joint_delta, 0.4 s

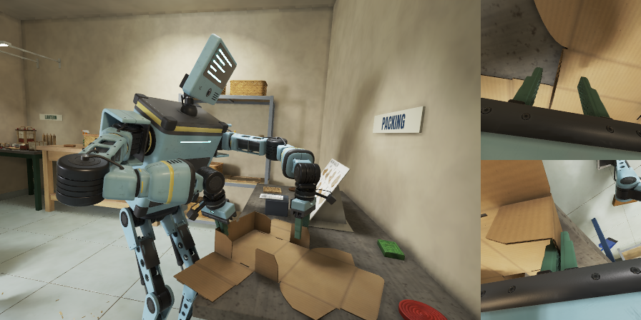R joints 99 46 -88 120 -99 66 -16, 415 -105 52, 0 38 -93, -100 2 1, 3. L joints 113 10 -101 59 94 -79 47, 617 75 56, 0 -1 -100, -2 -100 1, 55. Torso joints 412. Base. Camera 872 -676 391, -57 81 -12, 81 58 5

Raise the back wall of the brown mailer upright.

R499501501498504498496498 L501504500507499500503456
